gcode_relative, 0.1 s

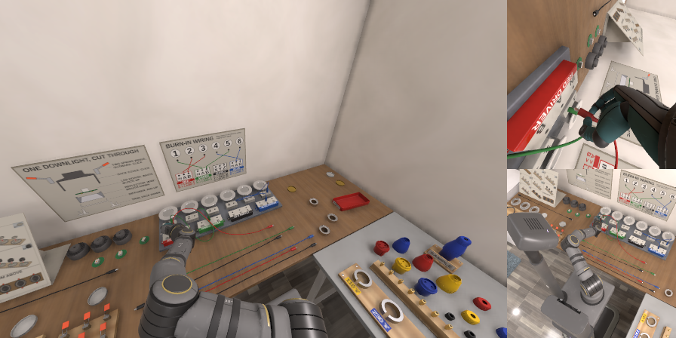R 637 251 89, 82 -25 -51, 34 94 8, 1, tips 16 29 90, 15 47 91, 6 38 52. Base. Camera 20 123 756, 75 -34 -57, -42 -91 0

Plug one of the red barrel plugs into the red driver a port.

G91 G1 X0.0 Y0.0 Z0.0 A0.0 B0.0 C0.0 S0.0
